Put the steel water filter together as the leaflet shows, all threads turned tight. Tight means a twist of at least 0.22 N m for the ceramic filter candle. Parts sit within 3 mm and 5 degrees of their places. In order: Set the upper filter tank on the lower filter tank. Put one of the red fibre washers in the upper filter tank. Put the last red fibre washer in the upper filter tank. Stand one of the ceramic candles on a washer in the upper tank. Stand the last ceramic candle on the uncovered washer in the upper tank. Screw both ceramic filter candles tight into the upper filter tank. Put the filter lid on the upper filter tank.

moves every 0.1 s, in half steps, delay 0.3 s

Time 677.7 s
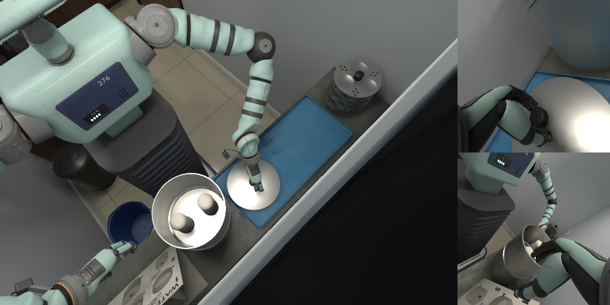C568 R426649248500600500559500581056t512505605i518574605m503574605e343606241 L505733316500600500460500592049t513492605i518430606m503429605e511650399

Lt500495500i500505500m500505500
Lt500494500m500505500
Li500505500m500505500
Lt500496500i500505500m500505500
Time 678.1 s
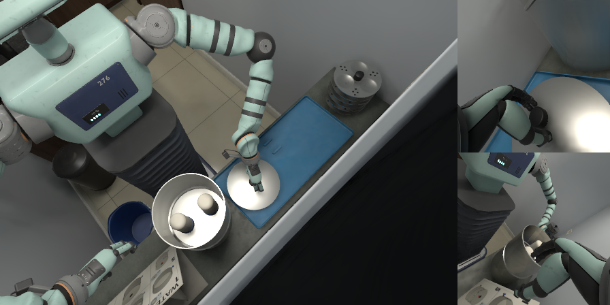C568 R426649248500600500559500581056t512505605i518574605m503574605e343606241 L505733316500600500460500592048t513491605i518430606m504430605e511650399

Lt500496500i500506500m500505500
Lt500496500i500506500m500505500
Lt500496500i500506500m500505500
Lt500496500i500501500m500505500
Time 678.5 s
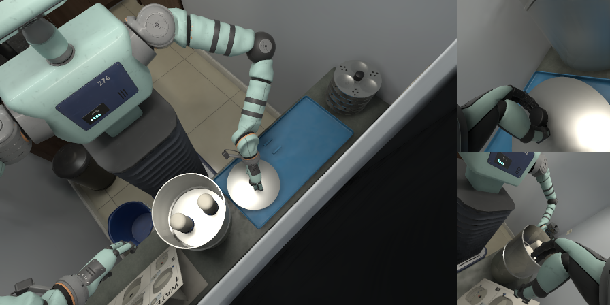C568 R426649248500600500559500581056t512505605i518574605m503574605e343606241 L505733316500600500460500592036t513485605i518437606m504437605e511650399

Lt500501500m500505500
Lt500499500i500503500m500501500
Lt500491498i500508498m500502499
Lt501482496i499512497m500504498
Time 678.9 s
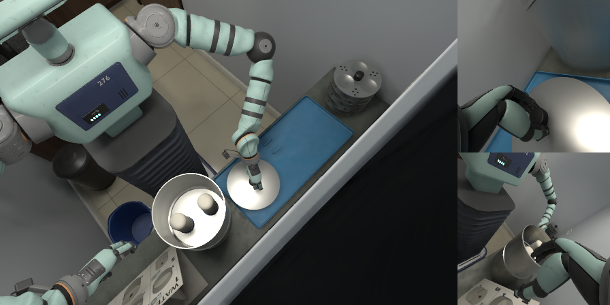C568 R426649248500600500559500581056t512505605i518574605m503574605e343606241 L505733316500600500460500592029t513483605i518440606m504442606e511650399

Lt501480495i499512497m500505498
Li499512497
Lt502480495i500513496m500506498
Li500514496
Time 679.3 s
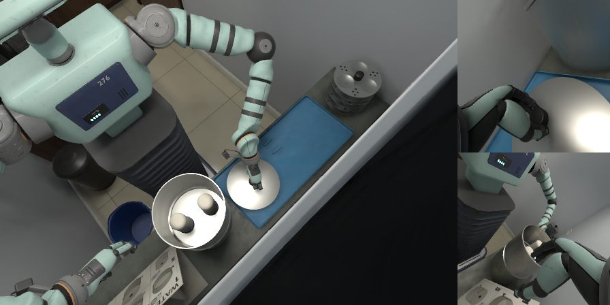C568 R426649248500600500559500581056t512505605i518574605m503574605e343606241 L505733316500600500460500592027t513482605i518442605m503443605e511650399

hold
Lt502479494i499514496
L499496501
L499484501
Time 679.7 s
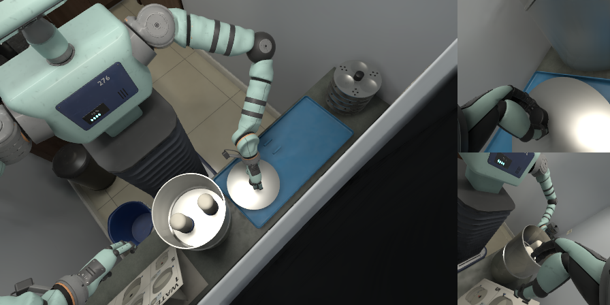C568 R426649248500600500559500581056t512505605i518574605m503574605e343606241 L505733316500600500460500592026t512482605i518442605m503444605e511650399

L499468501i499515496
L499444501e511460500
L497422500
L494402497
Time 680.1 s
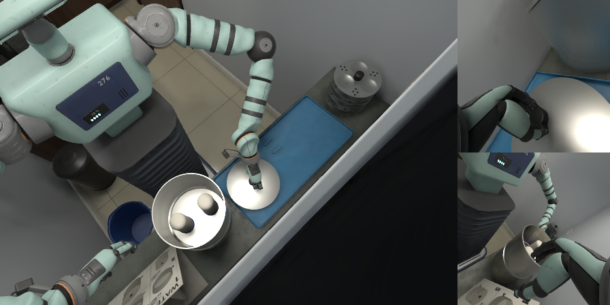C568 R426649248500600500559500581056t512505605i518574605m503574605e343606241 L505732316500600500460500592026t512481604i518442605m503444605e511649399

L493390496
L493384496
L493382496
L493382496e501422501
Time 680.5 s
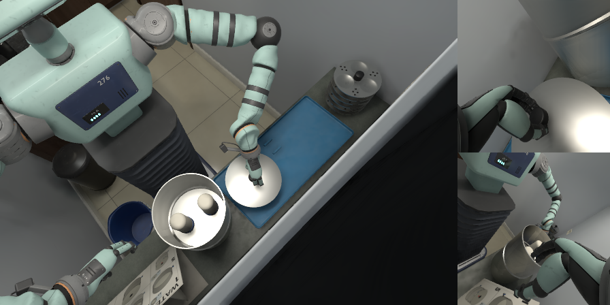C568 R426649248500600500559500581056t512505605i518574605m503574605e343606241 L504711315500600499460501592026t512481604i518442606m503444605e514635402

L493384496
L493384496
L490384496
L489384495
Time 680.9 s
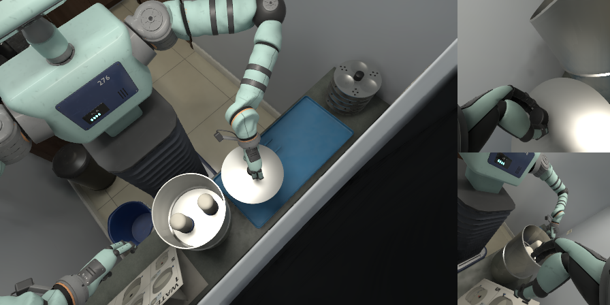C568 R426649248500600500559500581056t512505605i518574605m503574605e343606241 L503690315500600500460501592026t512481604i518442606m503444605e515622403

L486390492
L474410481
L458432468t503479494
L440456453
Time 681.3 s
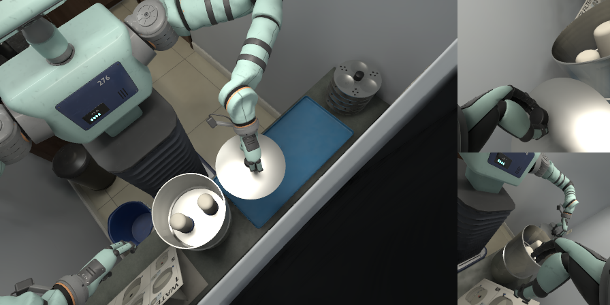C568 R426649248500600500559500581056t512505605i518574605m503574605e343606241 L501666313500600500460500592026t512481604i518442606m503444605e513608405

L424476440
L415490435e486482394
L413496432
L411496434
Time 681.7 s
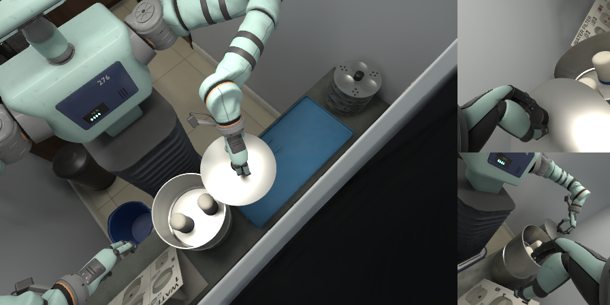C568 R426649248500600500559500581056t512505605i518574605m503574605e343606241 L491654305500600500460500592026t513481604i518442606m503444605e512601397

L414496436
L424498446
L438502457
L459504471
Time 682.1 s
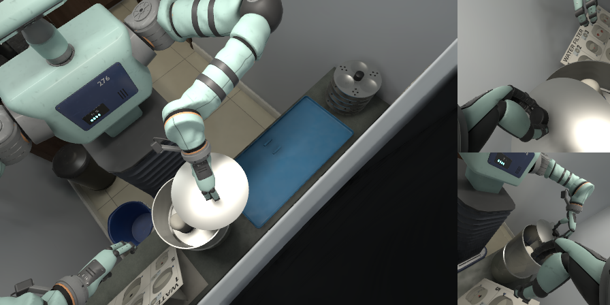C568 R426650248500600500559500581056t512505605i518574605m503574605e343606241 L472653290500600500460500591026t513481604i518442606m503444605e508597374

L479502485
L491500497
hold
L501496504
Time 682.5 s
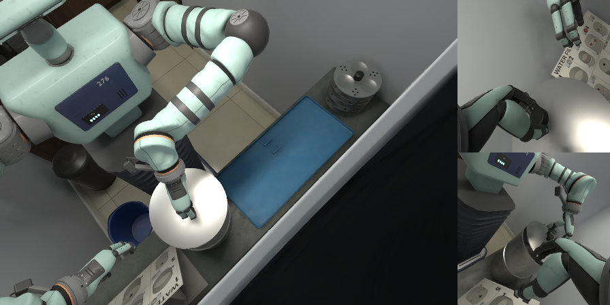C568 R426650248500600500559500581056t512505605i518574605m503574605e343606241 L460655280500600500460500592026t513481604i518442606m503444605e501596358

hold
hold
hold
hold
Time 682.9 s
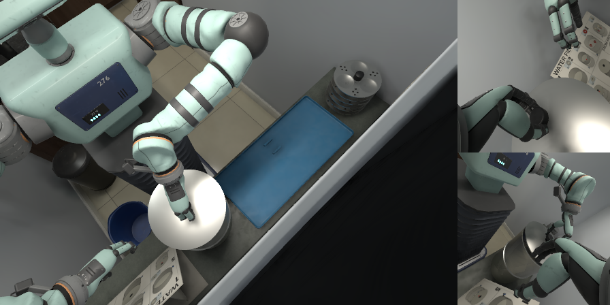C568 R426649248500600500559500581056t512505605i518574605m503574605e343606241 L460655280500600500460500592026t513481604i518442606m503444605e500597357

L500496506
hold
hold
hold
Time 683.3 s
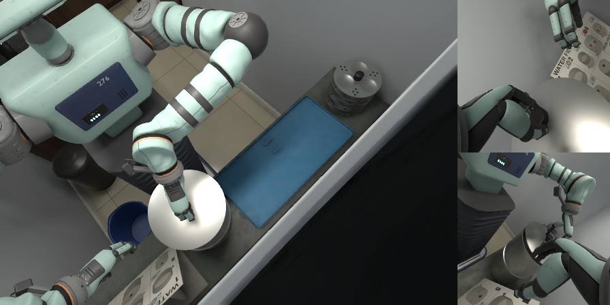C568 R426649248501600500559500581056t512505605i518574605m503574605e343606241 L460655280500600500460500592026t513481604i518442606m503444605e500597357

L500498503
L500500503
L501504504499500501500
L501508504
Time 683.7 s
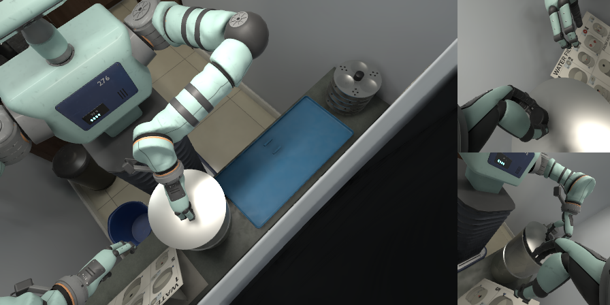C568 R426649248500600500559500581056t512505605i518574605m503574605e343606241 L460655280500600500460500592026t513481604i518442606m503444605e500597357

L501510504499500501500
L501510504
L500510503
L500508503
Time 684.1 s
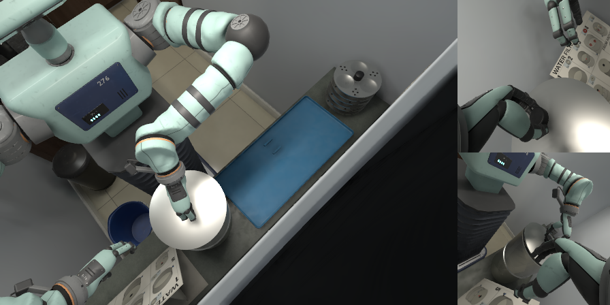C568 R426649248500600500559500581056t512505605i518574605m503574605e343606241 L460657280499600499460500592026t513481604i518442606m503444605e501598357

L503508503
L503510503i498516495
hold
hold
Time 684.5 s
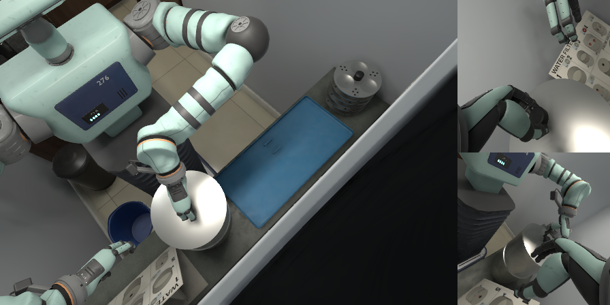C568 R426649248501600500559500581056t512505605i518574605m503574605e343606241 L460659280499600499460501592026t513481604i518442606m503444605e501600357

hold
hold
hold
hold
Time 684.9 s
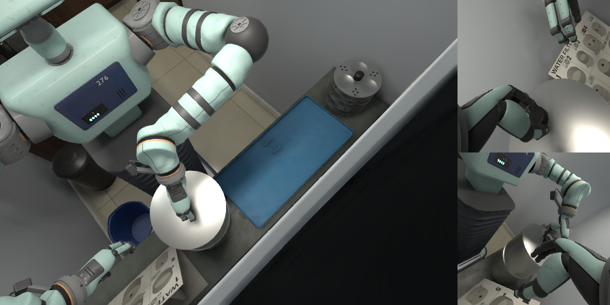C568 R425649248501600500559500581056t512505605i518574605m503574605e343606241 L460659280499600499460501592026t513482604i517442606m503444605e501600357

hold
hold
L504508504
L504502504
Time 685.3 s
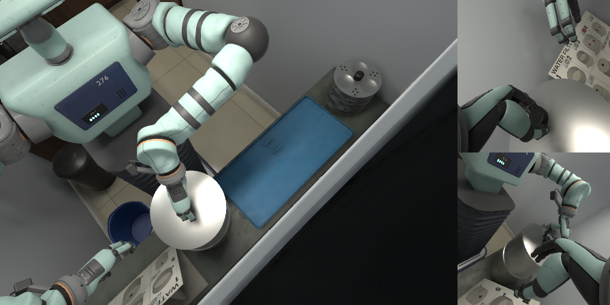C568 R426649248501600500559500581056t512505605i518574605m503574605e343606241 L460659280499600499460501592026t513482604i517442606m503444604e501600357

L506498503
L506492503
L504486501t500478494m501504499
L501490501
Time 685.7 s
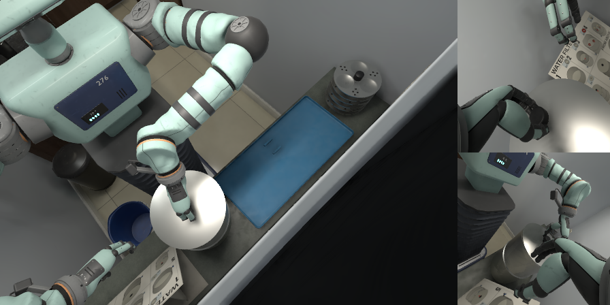C568 R426649248501600500559500581056t512505605i518574605m503574605e343606241 L460659280499600499460500592026t514482604i517442606m503444604e501600357

L501500501
L503506503
L503510503
L504510501
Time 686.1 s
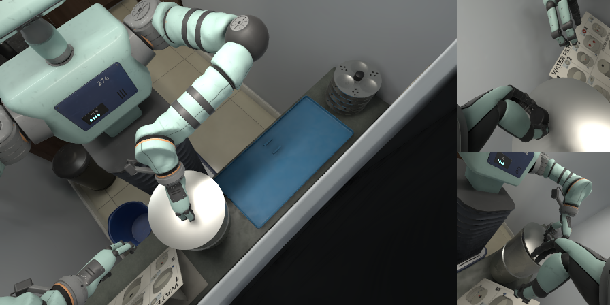C568 R426649248501600500559500581056t512505605i518574605m503574605e343606241 L460657280499600499460500592026t514482604i517442606m504444605e501599357

L506508503
hold
hold
L510508501
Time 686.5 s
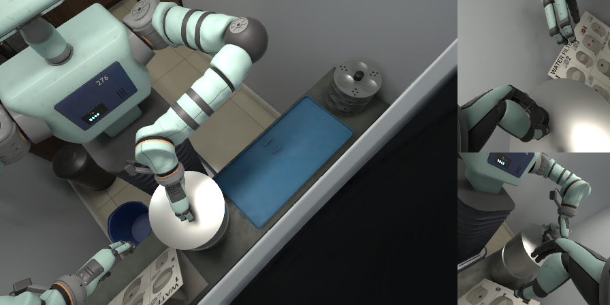C568 R425649248501600500559500581056t512505605i518574605m503574605e343606241 L459659280499600499460501592026t514482605i517443605m504445604e501600356

hold
Lt499478494i500514496m500502500
hold
hold
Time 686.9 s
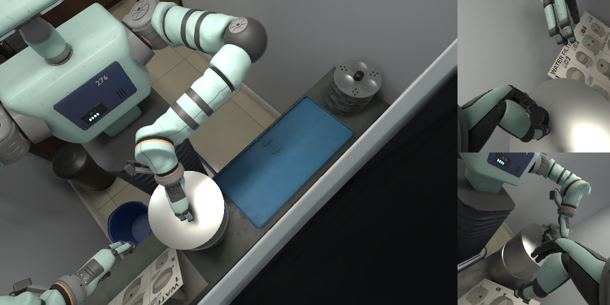C568 R425649248501600500559500581056t512505605i518574605m503574605e343606241 L459659280499600499460501592026t514483605i517443605m504445604e501600356

L510504501
L510498501
L508492500
L508488500
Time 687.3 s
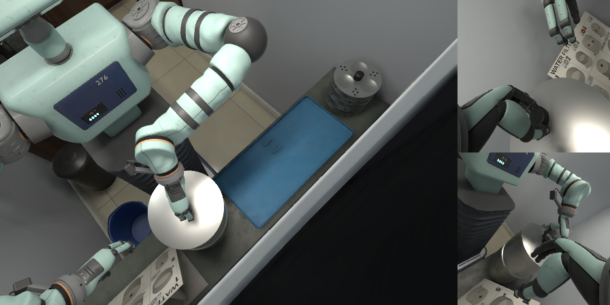C568 R425649248501600500559500581056t512505605i518574605m503574605e343606241 L459659280499600499460500592026t514483605i518443605m504445605e501600356

L506492500t499477494m500503499
L504500501
L503506503
L503510503
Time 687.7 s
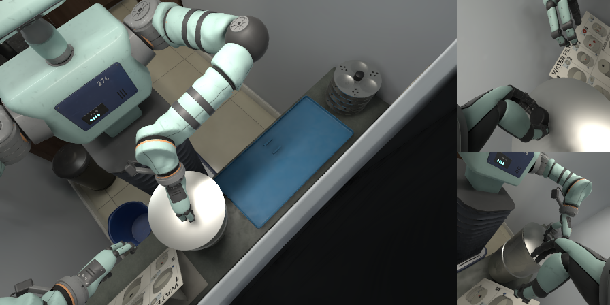C568 R426650248500600500559500581056t512505605i518574605m503574605e343606241 L460657280499600499460500592026t513482605i518443606m504444605e501599357

L506512503
L507514501
hold
L511512500t502478494m500505498
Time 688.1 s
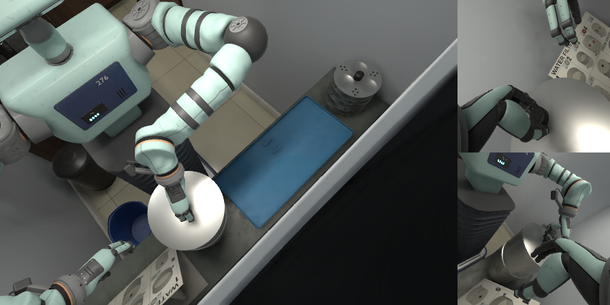C568 R425649248501600500559500580056t512505605i518574605m503574605e343606241 L459658280499600499460501592026t513482605i518443606m504445605e501600356

hold
hold
Lt501478494i499514496m500504499
hold
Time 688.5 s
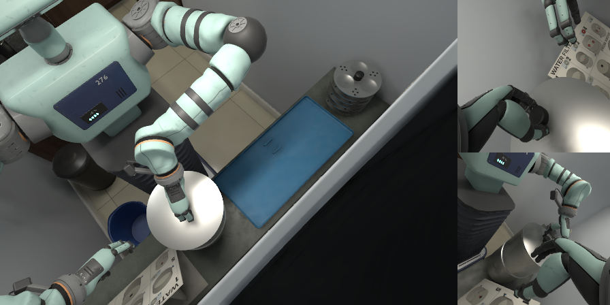C568 R425649248501600500559500581056t512505605i518574605m503574605e343606241 L459659280499600499460500592026t513483605i518443605m503446604e501600356

hold
L501492501
L504486501t499479494i499515495m500501499
L506482500
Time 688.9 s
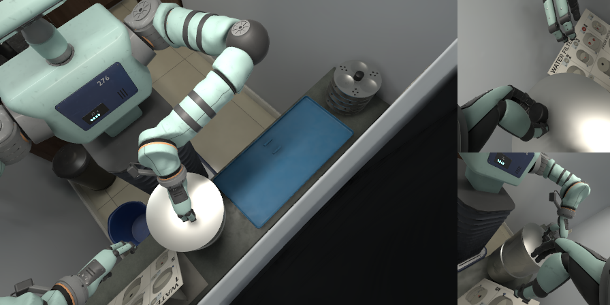C568 R426649248501600500559500581056t512505605i518574605m503574605e343606241 L460660280498600500460500592020t515480604i518444605m503449604e501601356

L506480500
L506488500
L506498500
L504506501
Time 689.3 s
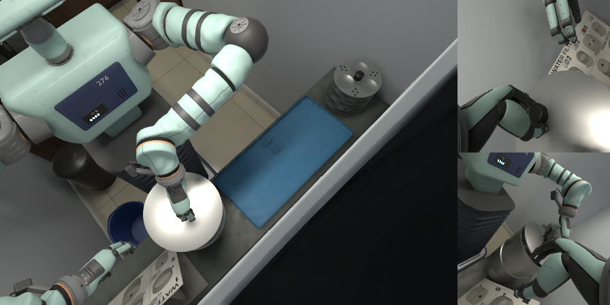C568 R426649248501600500559500581056t512505605i518574605m503574605e343606241 L460658280499600500460500592021t514480604i518444605m503449604e501600356

L504508501
L504506501
L504504501
hold
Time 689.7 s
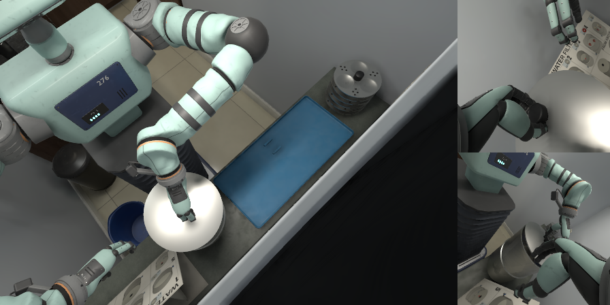C568 R426649248501600500559500581056t512505605i518574605m503574605e343606241 L460659280499600500460500592020t513479604i518445605m503449603e501600356

hold
L506498500
hold
hold
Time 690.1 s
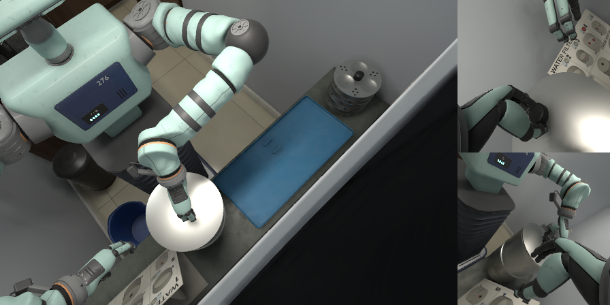C568 R426649248501600500559500581056t512505605i518574605m503574605e343606241 L460660280499600500460500592019t512479604i518445605m503449603e501601356

L503492500
L504488501
L506482500
L506480500
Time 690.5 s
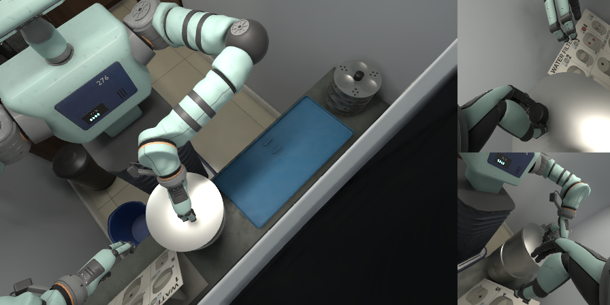C568 R426649248501600500559500581056t512505605i518574605m503574605e343606241 L460660280499600500460500592019t512479604i518445605m503449603e501601356

L506488503
L507498504
L506506503
L506510500
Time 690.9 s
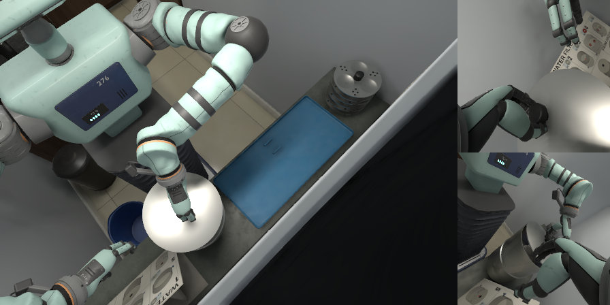C568 R426649248501600500559500581056t512505605i518574605m503574605e343606241 L460657279499600500460500592019t512479604i518445605m503449603e501599356

L506508500
L504504501
hold
L504500501t503479494i499515495m500502500
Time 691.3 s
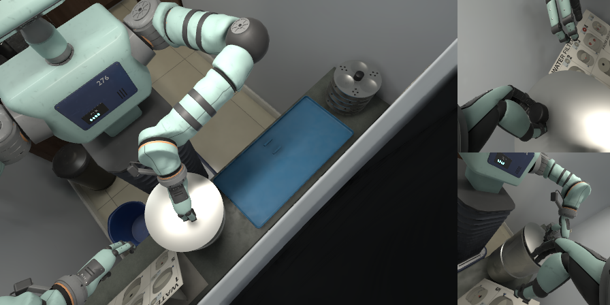C568 R426649248501600500559500581056t512505605i518574605m503574605e343606241 L461659280499600499460500592018t511479604i518445605m503450603e501600357

hold
hold
L506494500
L506488500
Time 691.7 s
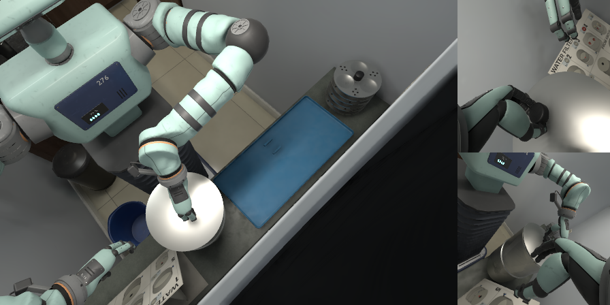C568 R426649248501600500559500581056t512505605i518574605m503574605e343606241 L460660280499600500460500592018t511479604i517446605m503451603e501601356

L506482500
L506480503
L506488503
L506498503
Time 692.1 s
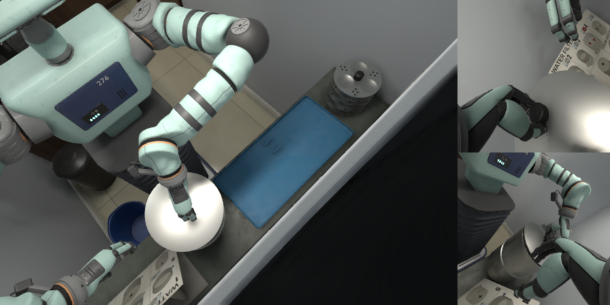C568 R426650248500600500559500581056t512505605i518574605m503574605e343606241 L461659280499600500460500592017t511479604i517446605m503451603e501600357

L507506501t504479494i500515495
L507510501
L504508501
L503504500i499515495m500502500
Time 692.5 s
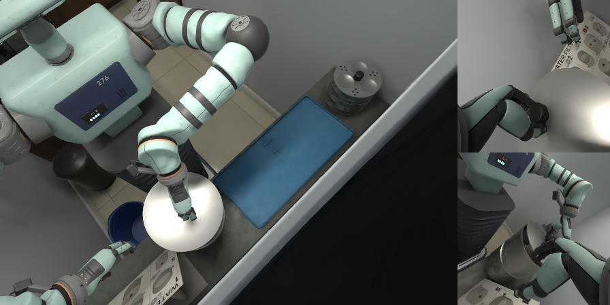C568 R426649248501600500559500581056t512505605i518574605m503574605e343606241 L461658280499600499460500592017t511478604i517446605m503451603e501599357

L500502503t500492497m500503500
Lt501492497
Lt499506504i500497503m500500502
Lt499505504m500501502
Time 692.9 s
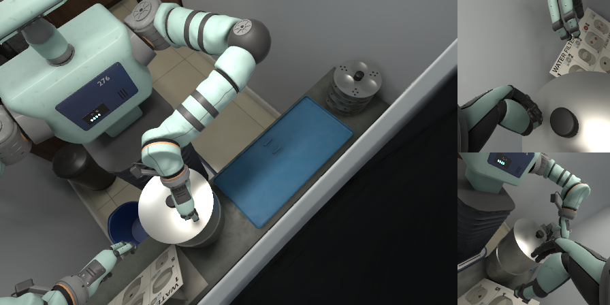C568 R426650248500600500559500581056t512505605i518574605m503574605e343606241 L462660279499600499460500592000t514464601i518456602m503453603e501601357

Lt499503503i500499502m500502502
Lt500497501i500504501m500504501
Lt500498500i500503500m500500501
L500494503t500508500i500493500m500491500
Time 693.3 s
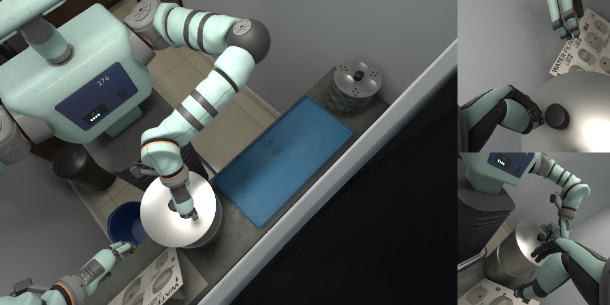C568 R426649248501600500559500581056t512505605i518574605m503574605e343606241 L461660280499600499460501592001t513468604i518453605m503454605e501601357

L499490504t500515500i500485500m500487500
L499482504t500519500i500482500m500485499
L499476504t500519500i500480499m500484500
L494474506t500514500i500486499m500485500
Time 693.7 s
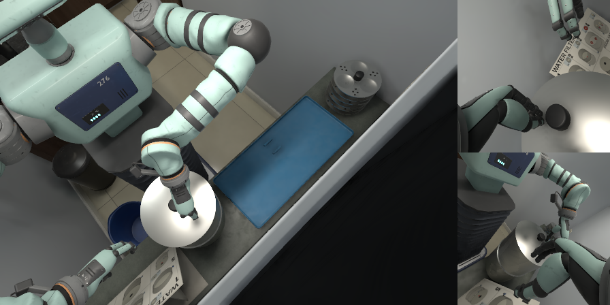C568 R426650248500600500559500581056t512505605i518574605m503574605e343606241 L462660279499600499460500592004t512469605i517453606m503452606e501601357

L489474506m500489500
L480478506
L472484509501500499500
L470488510
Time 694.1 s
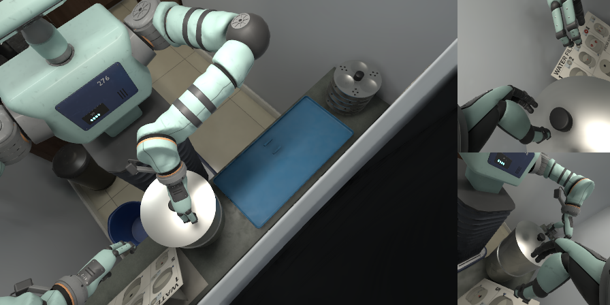C568 R426649248500600500559500581056t512505605i518574605m503574605e343606241 L461655280499600499460501592044t512489605i518431606m503433605e501598358

L473490510
L480494509
L487494507
L493496504
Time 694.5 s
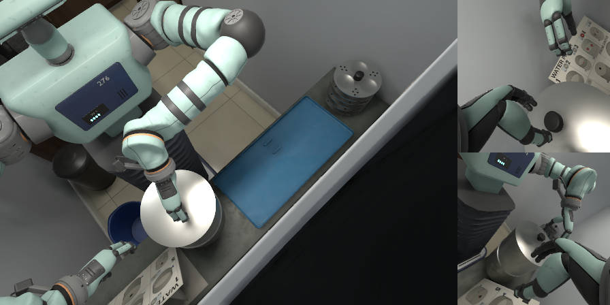C568 R426649248500600500559500581056t512505605i518574605m503574605e343606241 L455652281500600500460500592050t512492605i518429605m503429605e498594356

hold
hold
L499502504
L499508504
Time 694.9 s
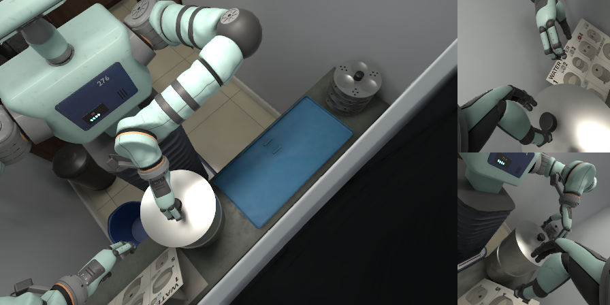C568 R426649248500600500559500581056t512505605i518574605m503574605e343606241 L453652282500600500460500592050t512492605i518429605m503429605e497593354

L501516504
L501522504
L499522504
L499520504
